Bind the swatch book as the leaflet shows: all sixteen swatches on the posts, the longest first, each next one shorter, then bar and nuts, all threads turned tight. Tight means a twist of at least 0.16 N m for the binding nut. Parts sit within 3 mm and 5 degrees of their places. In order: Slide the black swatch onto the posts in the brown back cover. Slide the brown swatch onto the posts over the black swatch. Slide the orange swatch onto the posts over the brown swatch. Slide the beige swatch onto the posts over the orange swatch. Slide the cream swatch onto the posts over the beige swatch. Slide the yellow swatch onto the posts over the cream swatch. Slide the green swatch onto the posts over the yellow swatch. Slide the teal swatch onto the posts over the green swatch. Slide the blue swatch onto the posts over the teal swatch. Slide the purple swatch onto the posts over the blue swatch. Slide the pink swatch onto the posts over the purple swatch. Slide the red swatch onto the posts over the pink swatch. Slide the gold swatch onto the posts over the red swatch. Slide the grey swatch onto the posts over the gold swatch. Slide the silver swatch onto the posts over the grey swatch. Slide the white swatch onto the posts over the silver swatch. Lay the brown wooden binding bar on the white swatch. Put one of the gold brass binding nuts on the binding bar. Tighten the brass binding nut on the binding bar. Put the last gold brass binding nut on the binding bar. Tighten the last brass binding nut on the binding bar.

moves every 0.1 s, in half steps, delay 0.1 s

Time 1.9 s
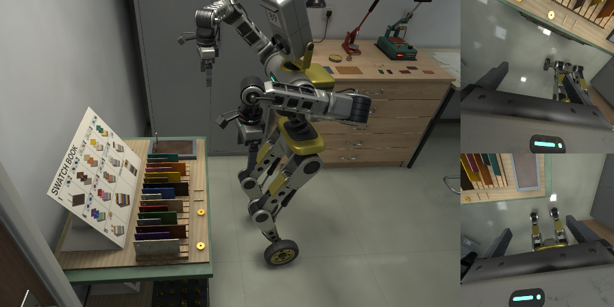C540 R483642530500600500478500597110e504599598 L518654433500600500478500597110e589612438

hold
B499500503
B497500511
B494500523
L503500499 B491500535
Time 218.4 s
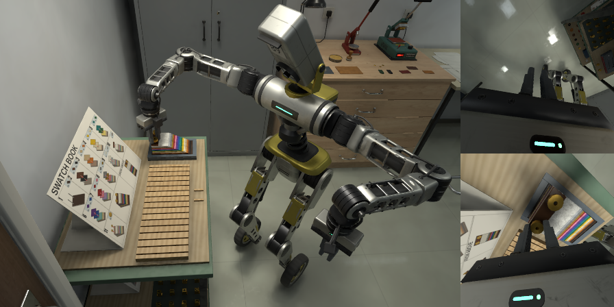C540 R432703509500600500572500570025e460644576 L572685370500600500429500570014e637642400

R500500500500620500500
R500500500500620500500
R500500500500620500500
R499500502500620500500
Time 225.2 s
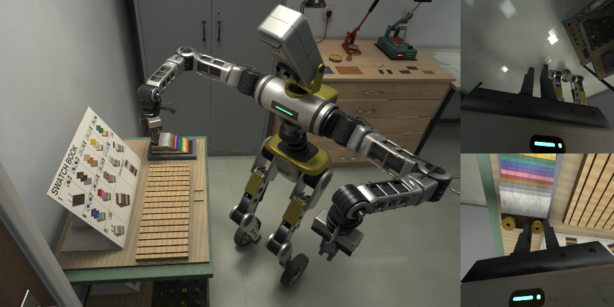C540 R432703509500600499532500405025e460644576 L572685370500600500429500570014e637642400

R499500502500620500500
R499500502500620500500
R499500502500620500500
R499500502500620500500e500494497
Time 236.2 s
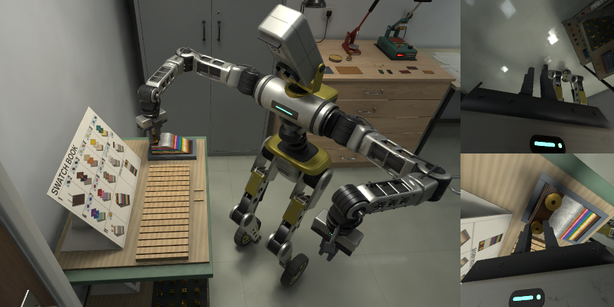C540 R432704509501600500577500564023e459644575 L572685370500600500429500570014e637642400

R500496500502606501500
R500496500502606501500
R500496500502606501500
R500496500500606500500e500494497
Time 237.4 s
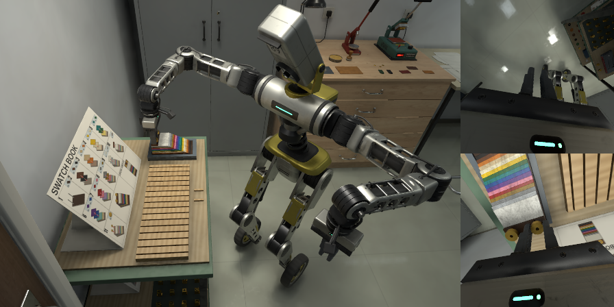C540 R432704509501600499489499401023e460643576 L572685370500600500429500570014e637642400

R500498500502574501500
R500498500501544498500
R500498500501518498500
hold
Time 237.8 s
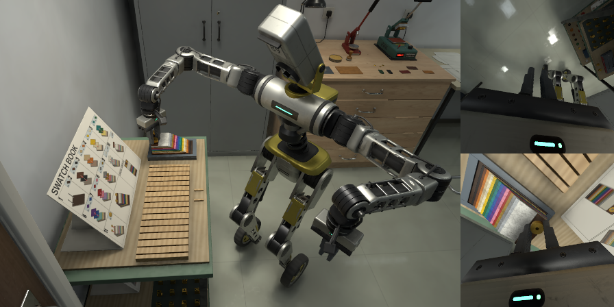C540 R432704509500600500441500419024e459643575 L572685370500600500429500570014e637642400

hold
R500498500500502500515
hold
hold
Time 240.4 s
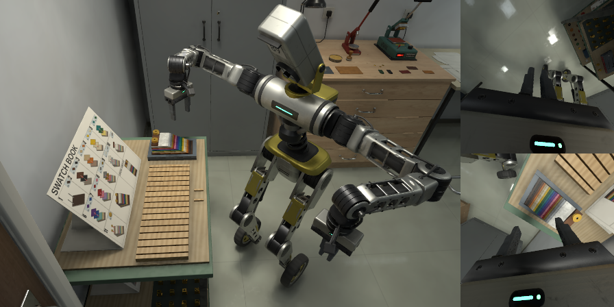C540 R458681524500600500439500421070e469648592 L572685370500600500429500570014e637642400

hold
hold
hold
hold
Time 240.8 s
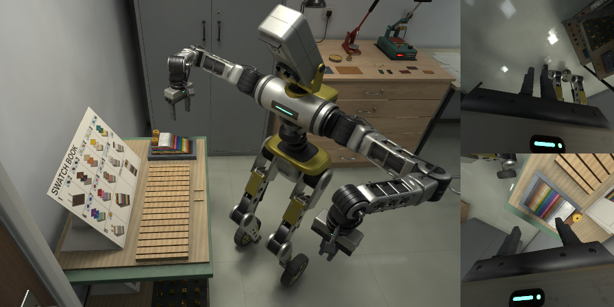C540 R458681524500600500439500421070e469648592 L572685370500600500429500570014e637642400

hold
hold
hold
hold
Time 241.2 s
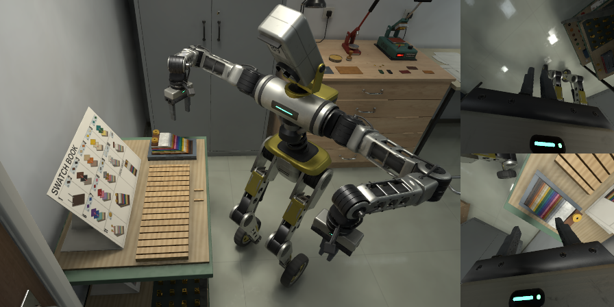C540 R458681524500600500439500421070e469648592 L572685370500600500429500570014e637642400

done
